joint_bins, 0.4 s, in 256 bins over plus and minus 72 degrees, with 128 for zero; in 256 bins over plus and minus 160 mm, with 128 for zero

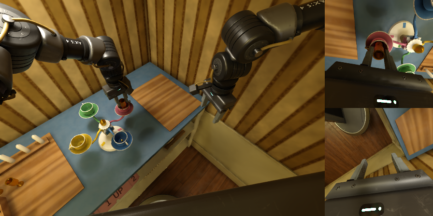R joints 113 35 -115 132 -69 6 -100, 410 -235 1080, 0 0 -100, 97 24 0, 70. L joints 100 1 -135 72 -49 23 -166, 604 106 968, 0 0 -100, -48 88 0, 30. Torso joints 846. Base. Camera 123 -12 1533, 59 -9 -80, -16 -99 0

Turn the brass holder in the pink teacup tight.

128 128 128 128 128 128 128 162 128 128 129 127 127 128 133 93 128 128 128 128
